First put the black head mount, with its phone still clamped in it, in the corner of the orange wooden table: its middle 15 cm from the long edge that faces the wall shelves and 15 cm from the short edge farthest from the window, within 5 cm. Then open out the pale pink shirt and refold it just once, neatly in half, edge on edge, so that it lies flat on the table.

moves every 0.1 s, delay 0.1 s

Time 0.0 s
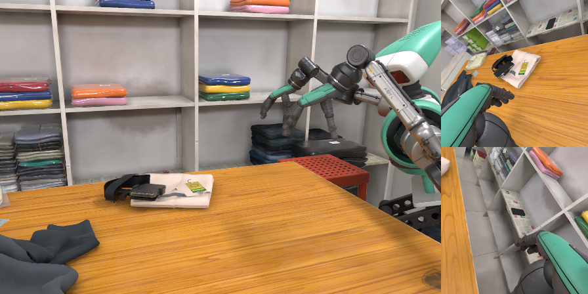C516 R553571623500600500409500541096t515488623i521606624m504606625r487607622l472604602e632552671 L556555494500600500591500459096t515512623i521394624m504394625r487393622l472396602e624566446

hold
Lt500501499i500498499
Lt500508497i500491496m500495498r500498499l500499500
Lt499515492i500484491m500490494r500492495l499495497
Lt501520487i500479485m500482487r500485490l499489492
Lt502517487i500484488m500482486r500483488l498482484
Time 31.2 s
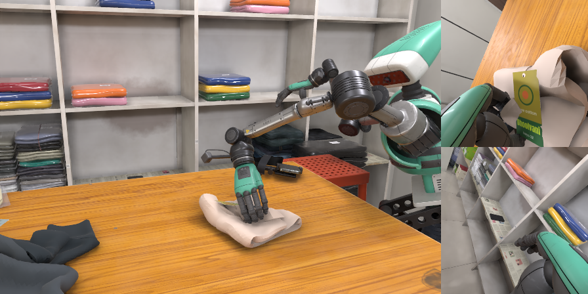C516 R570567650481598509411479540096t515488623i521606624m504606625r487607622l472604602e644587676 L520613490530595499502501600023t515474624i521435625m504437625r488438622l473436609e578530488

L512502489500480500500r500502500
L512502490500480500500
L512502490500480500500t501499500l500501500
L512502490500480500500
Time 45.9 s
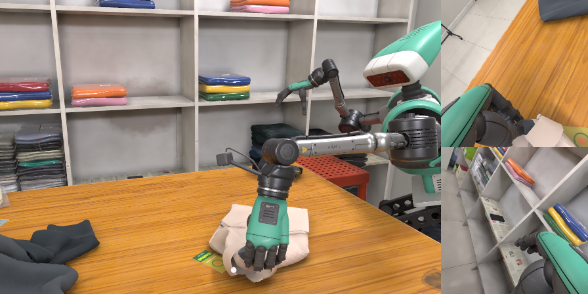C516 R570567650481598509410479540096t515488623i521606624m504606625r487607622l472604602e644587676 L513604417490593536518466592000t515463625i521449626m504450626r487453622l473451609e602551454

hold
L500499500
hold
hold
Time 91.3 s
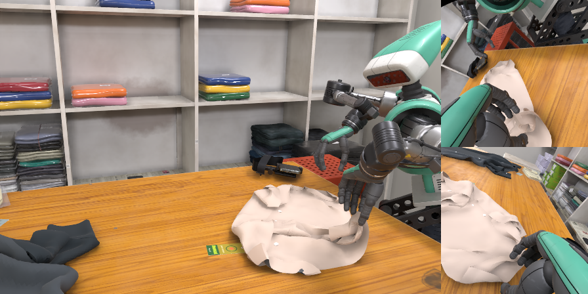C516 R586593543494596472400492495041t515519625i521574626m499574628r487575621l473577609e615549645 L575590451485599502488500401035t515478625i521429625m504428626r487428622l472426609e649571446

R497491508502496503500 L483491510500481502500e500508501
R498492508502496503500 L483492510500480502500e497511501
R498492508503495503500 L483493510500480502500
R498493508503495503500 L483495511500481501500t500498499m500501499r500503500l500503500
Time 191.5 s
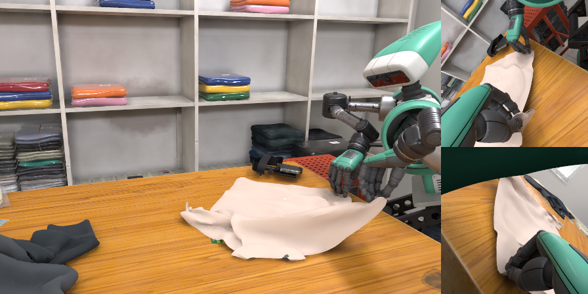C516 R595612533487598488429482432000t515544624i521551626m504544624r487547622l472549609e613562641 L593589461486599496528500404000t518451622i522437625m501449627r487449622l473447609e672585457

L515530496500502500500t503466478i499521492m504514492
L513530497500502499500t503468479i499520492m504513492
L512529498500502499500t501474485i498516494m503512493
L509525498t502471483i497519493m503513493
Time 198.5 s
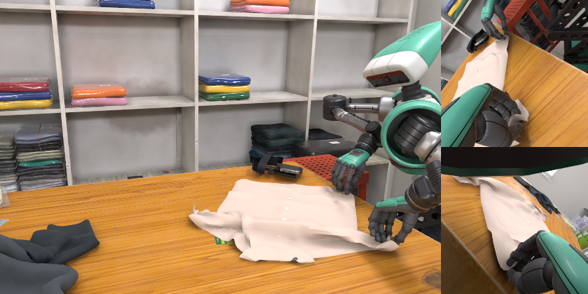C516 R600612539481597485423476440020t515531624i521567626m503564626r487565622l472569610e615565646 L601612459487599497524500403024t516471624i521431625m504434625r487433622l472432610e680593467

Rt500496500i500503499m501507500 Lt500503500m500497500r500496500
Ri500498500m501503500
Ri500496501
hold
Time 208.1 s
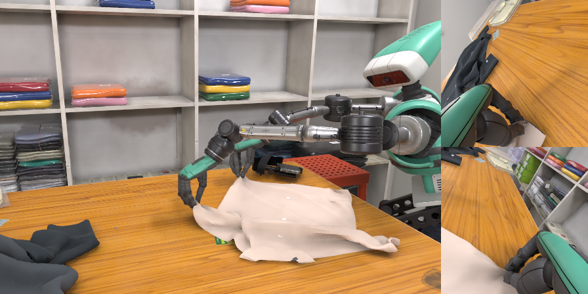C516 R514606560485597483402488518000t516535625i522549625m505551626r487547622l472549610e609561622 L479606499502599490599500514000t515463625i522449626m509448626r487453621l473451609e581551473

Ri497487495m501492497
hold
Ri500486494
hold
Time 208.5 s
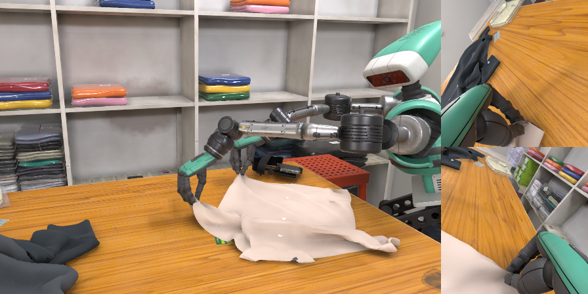C516 R514605560483597483403486517000t514534625i517549625m505549626r487547622l472549610e609560623 L479604499502599490599500514000t515463625i522449626m509448626r487453621l473451609e581550473

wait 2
R498492499501500504500 L494491497499500504500
R496483498502500508500 L489482494498501508500
R498477498502500510500 L490475492498501510500
R501477498501500509500 L498473492499502510500
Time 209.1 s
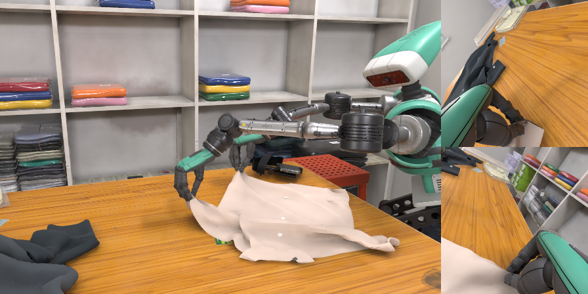C516 R512599560475596485404477517000t514534625i517549625m505549626r487547622l472549610e609558624 L476599497493599488599508513000t515463625i522449626m509448626r487453621l473451609e582550472

R508477497500500506500 L513469492499504507500
R515476496 L527466493499507504500
R520476496499500501500 L537465493499508502500
R523478496 L542467493499509501500
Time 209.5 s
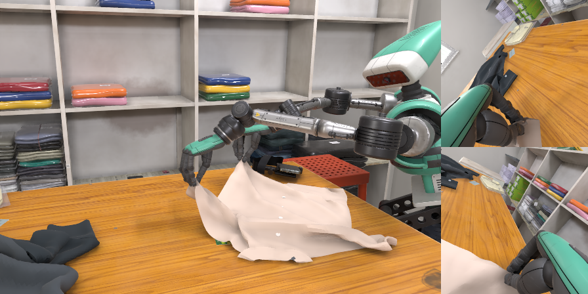C516 R516591559470594485405472517000t514534625i517549625m505550626r487547622l472549610e610555627 L482587494485598488598516507000t515463625i522449626m509448626r487453621l473451609e588550465

R525480496499499500500t504528489i502486494m500493496 L545471492499510500500
R528483495499498499500 L546476492499511499500
R531486493499496498500t504532486i501484493m500492495e504489514 L548481491499512498500
R533490493500495497500t504537483i498482491m501490494e504488512 L550485490499513497500
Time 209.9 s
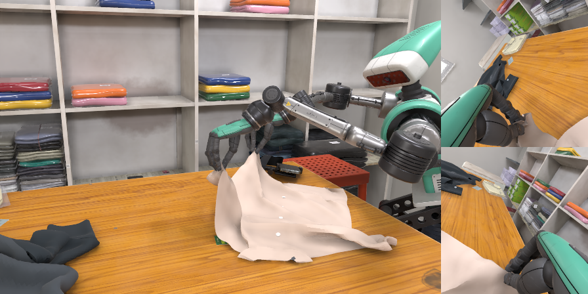C516 R528583556470594483405473515000t515534625i521548625m504550626r487547622l472549610e612550634 L502575490482598489598517490000t515463625i522449626m509448626r487453621l473451609e603562453

R535492493500495497500t505540480i498480490m501489494 L552489490499514496500e530527488
R536492493499495497500t506543477i497477488m500487493e505489512 L552491490499514496500
R536492493499495497500t506546473i496475486m499486492e505489511 L552492489499514496500
R534493493499495497500e504492509 L551491489499513497500
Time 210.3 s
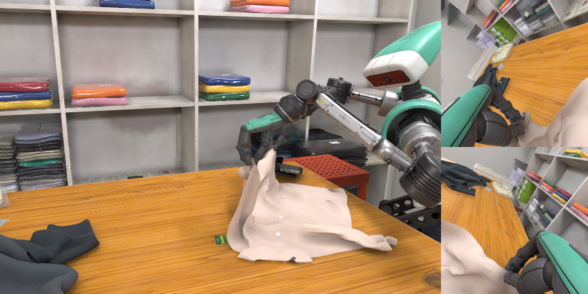C516 R543579553475595480403476509000t516535625i522549625m506551626r487547622l472549610e614545639 L523571486483598490595514472000t515463625i522449626m509448626r487453621l473451609e615573449

R530495493499495497500i496475486e503497508 L545493491499512497500
R523495495e503496506 L536494493500510497500
R514497497500498499500t506543476i496476487 L521497496500506497500
Rt504536482i497480490m502489494
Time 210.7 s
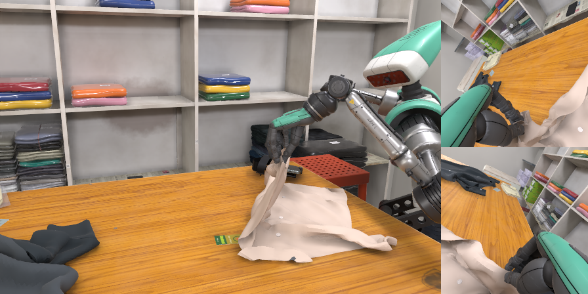C516 R553578550478595478402478504000t515536625i522549625m503550626r487547622l472549610e615544641 L537569482484598492591512460000t515463625i522449626m509448626r487453621l473451609e622580449

Rt503529488i498484493m502491495 L501500500
Rt502525491i498487494m501492496
Rm501492496
hold
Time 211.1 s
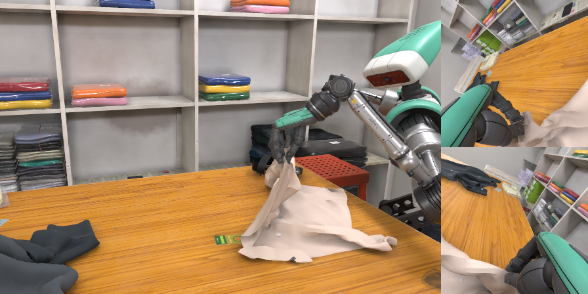C516 R552578550478595478402479504000t514535625i520548625m503550626r487547622l472549610e615544641 L537569482485598491591511460000t515463625i522449626m509448626r487453621l473451609e621580449

Rt503526490 L501499500
hold
hold
hold
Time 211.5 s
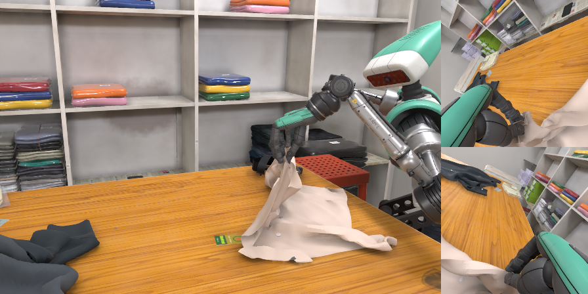C516 R552578550478595478402479504000t514534626i520548625m504550626r487547622l472549610e615544641 L537569482485598491591510460000t515463625i522449626m509448626r487453621l473451609e621580449

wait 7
Le503494498
Le508489496
Le511486495
Le512484495
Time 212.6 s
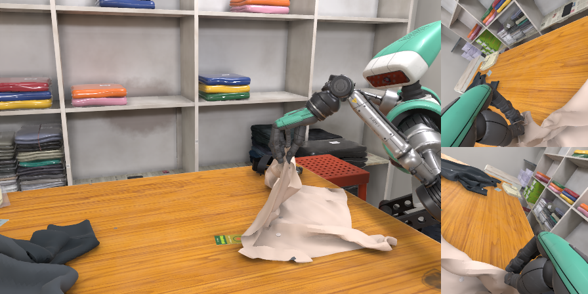C516 R552578550478595478402479504000t514535626i520548625m504550626r487547622l472549610e615544641 L537569482485599491591510460000t515463625i522449626m509448626r487453621l473451609e624576447

L501499500e512483495
Le513484495
Le511485496
Re501496500 Le511484497
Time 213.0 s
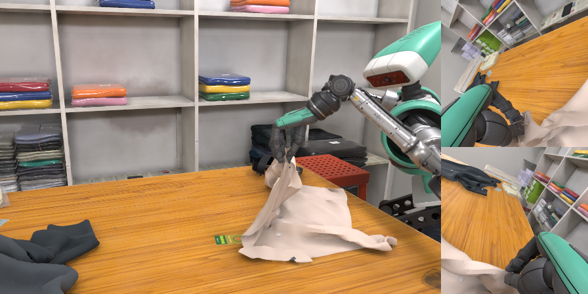C516 R552578550478595478402479504000t514535626i520548625m504550626r487547622l472549610e615544641 L537569482485599491591510460000t515463625i522449626m509448626r487453621l473451609e629570445

Le511482498
Le512484498
Re500502500 Le511483499
Le510486499
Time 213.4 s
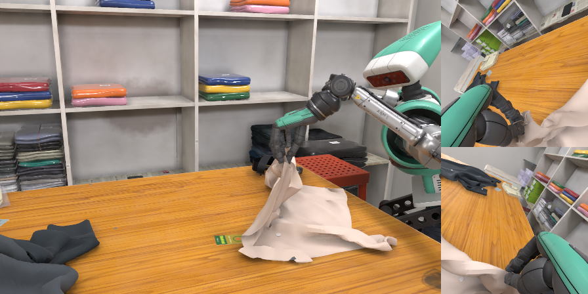C516 R552578550478595478402479504000t514535626i520548625m504550626r487547622l472549610e615543641 L538569482485599491591510460000t515463625i522449626m509448626r487453621l473451609e632565445

hold
hold
hold
hold
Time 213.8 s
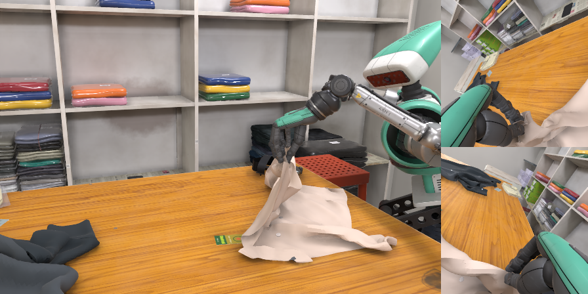C516 R552578550478595478402479504000t514535626i520548625m504550626r487547622l472549610e615544641 L537568482485599492591510460000t515463625i522449626m509448626r487453621l473451609e634561445

R501499500
hold
hold
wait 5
R509502499500499500500 L514498490501505502500e514512500
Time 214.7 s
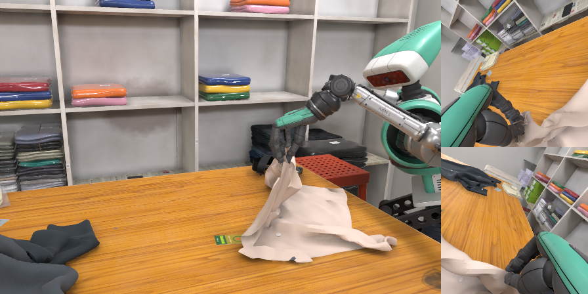C516 R553578550478595478402479504000t514535626i520548625m504550626r487547622l472549610e615544641 L538569482485599492591510460000t515463625i522449626m509448626r487453621l473451609e634561445

R517504498500497500500 L528498480502510504500e525526502
R524504497500496501500 L538497473503513505500e529541504
R525505497500496501500 L541498472504514505500e524543508
R525505497500496501500 L541498472504515505500
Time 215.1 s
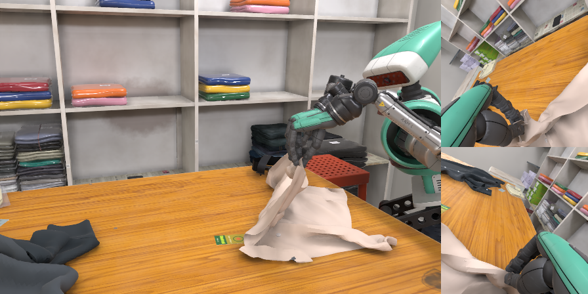C516 R561579549478595477403477499000t514534626i520548625m504550626r487547622l472549610e616544644 L550567473478597498582518446000t515463625i522449626m509448626r487453621l473451609e645574446

R526509498500495500500 L543503473504515505500
R526508497500495500500 L543505477504515505500
R526510497500495500500e502501506 L544510481505514505500e525525515
R525513497499495501500e502502507 L542515485505513505500e528521517
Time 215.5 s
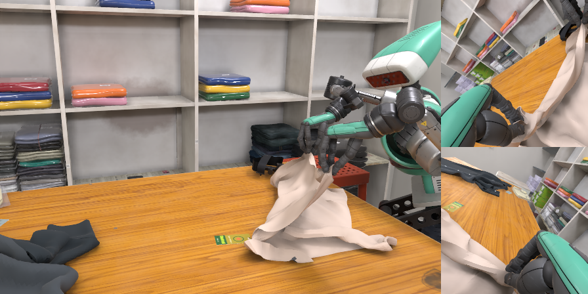C516 R571583548479595476403477493000t514534626i520548625m504550626r487547622l472549610e617546647 L567570463471595509569527432000t515463625i522449626m509448626r487453621l473451609e655586451

R524514498499495501500 L541519489506512504500e528520518
R524517498499494501500 L540522493506512504500e523521519
R522517499499494501500 L538524496506511504500
R521517499499495501500 L536525497505511504500
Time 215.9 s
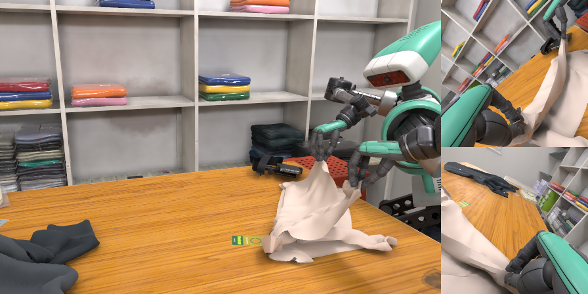C516 R581590546479594473404475486000t514534626i520548625m504550626r487547622l472549610e617548649 L582578460467592522555538425000t515463625i522448626m509448626r487453621l473451609e665596459

R520517498500496501500 L534527498504510503500e520514520
R518518498500497500500 L529526500503506501500e526504519
R516518498 L525526502e525504520
R515519499 L521525504e522505521
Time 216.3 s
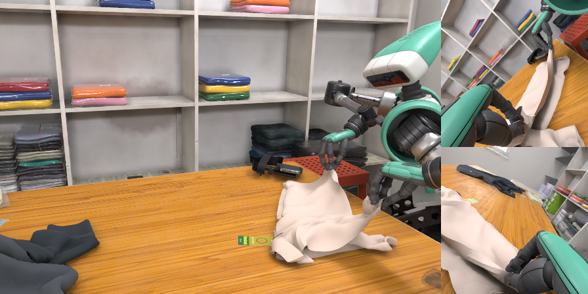C516 R588597546480594472405474482000t514534626i520548625m504550626r487547622l472549610e617552650 L594589460466590529547542422000t515463625i522448626m509448626r487453621l473451609e674600467

R514519499 L519526505e523500520
R513518499 L518525505500501500500e522498519
R511516500 L516522504
R507509500 L510513502
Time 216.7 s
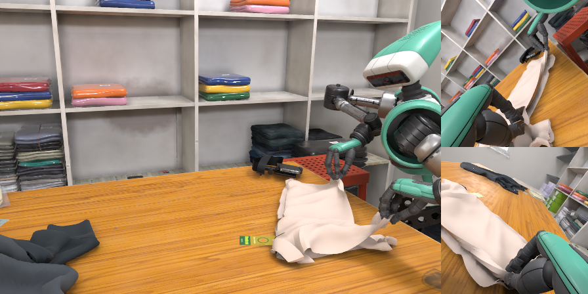C516 R593604545480594471405474482000t514534626i520548625m504550626r487547622l472549610e616555648 L601599462466590529546543422000t515463625i522448626m509448626r487453621l473451609e683601475

L504505501
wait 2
R500500500
hold
R502502498500500499500 L501503499
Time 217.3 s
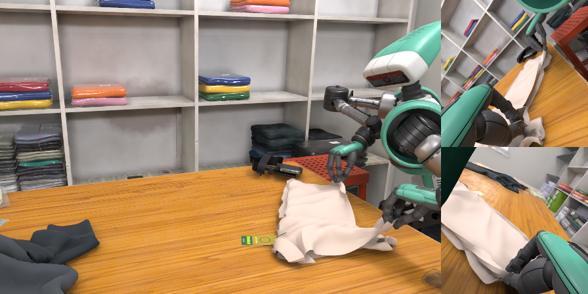C516 R594605545480594472405474482000t514534626i520548625m504550626r487547622l472549610e616556648 L602601462466590529546542422000t515463625i522448626m509448626r487453621l473451609e683602476

R506506496501500496500 L504511498
R508510494502500493500 L506518496
R508511494502500493500e497502491 L506520496e505502508
R507511495501500495500e497502492 L505517497e507494505
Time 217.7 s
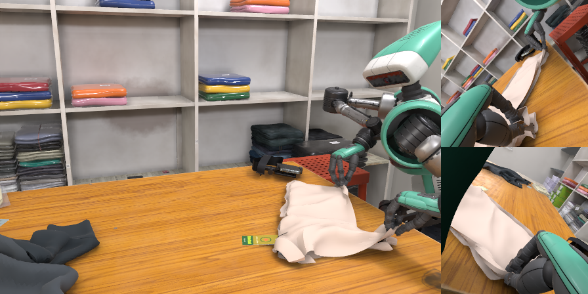C516 R596609543487595473403482481000t514534626i520548625m504550626r487547622l472549610e614557645 L604607461466590529546543422000t515463625i522448626m509448626r487453621l473451609e684603479

R506511496 L504515498e509493504
R504510498 L503511498e506495502
R502506499 L501506499
Rt504531488i499486494m500492496
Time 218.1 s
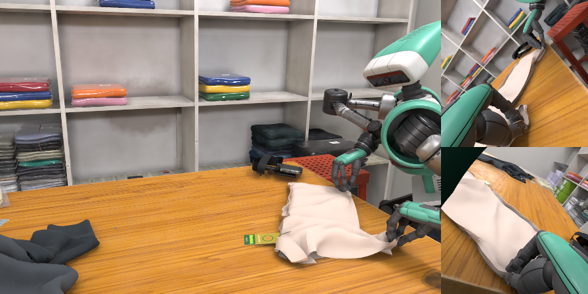C516 R598612542489596473403483482000t514534626i520548625m504550626r487547622l472549610e614558644 L605611460466590529546543422000t515463625i522448626m509448626r487453621l473451609e686601480

Rt505535484i499484492m500491495
Rt505539481i498481490m501489494
Rt505542478i495480489m502488494
Rt507545474i496476487m503487493
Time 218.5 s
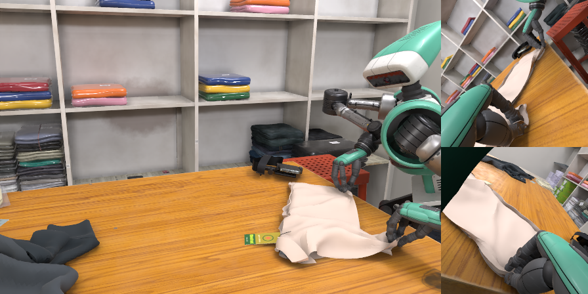C516 R598612542489596473403483482000t514535625i521549625m503550626r487547622l472549610e614558644 L605611460466590529546542422000t515463625i522448626m509448626r487453621l473451609e686601480

Rt507547473i496475486 L499501499
hold
Rm502486492
Rm503485492
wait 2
Rt507547472m503485492
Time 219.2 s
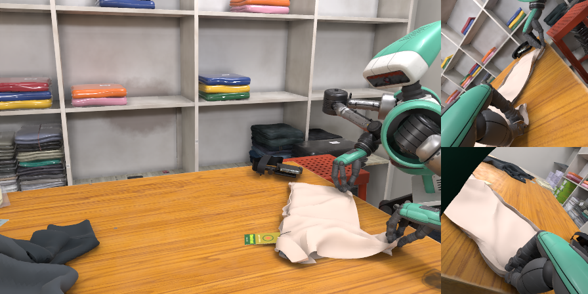C516 R598612542489596473403483482000t514536625i522549625m502550626r487547622l472549610e614558644 L605611460466590529546542422000t515463625i522448626m509448626r487453621l473451609e686601479

hold
R500500500 L500499500
R500497500t507547473 L500498500i496527486
R500496499t506542478i497480489m501488493r500502500l500502500 L500498500t505458477i497522489m496511494r500497501l499498500
Rt503521491i499499499m501501497r499511501l498509501 Lt502480490i499505497m496500497r500491501l498490501
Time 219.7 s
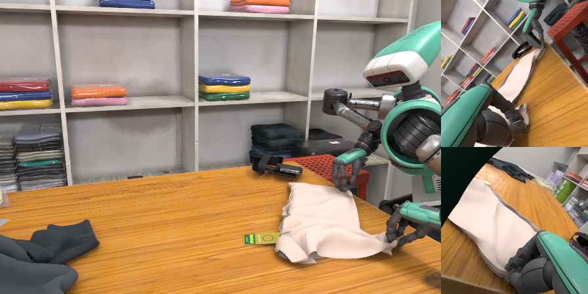C516 R598611542489596473403484481000t515536625i522549625m504550626r487547622l472549610e614558644 L605611460466590529546542422000t515463625i522448626m509448626r487453621l473451609e686601479

Rt500496498i499513500m499514499r499516500l499520501 L500499500t500504498i499488500m498489499r500480502l499483501
Rt500488499i500518500m497517500r500519501l500516500 Lt500513500i499489499m499487500r500486500l500482500
Rt499484501i500518499m497515500r501511499 Lt500516500i499483499m499486500r501492499l501489499
Rt500489501i500510500m499507500r501507500l501505499 Lt500511500i500490499m499492500r500494499l501494499
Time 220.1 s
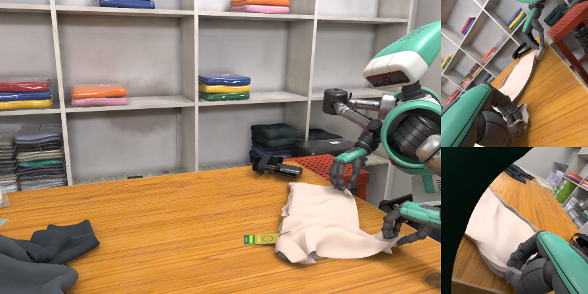C516 R598611542489596473403484481012t515535623i521560625m505562625r487562622l471566610e614558643 L605611460466590529546542422011t515465624i521440626m505438625r487437623l472435610e686601479

Rt500497501i500502500 Lt500503500i500496500m499497500
R500499501m500499500r500501500
R501494502t500501500m500499500 L502493498t500497500i500499500r500501500l500502500
R502486504 L505483496t501492499i500502500m500501500r500504500l500504500
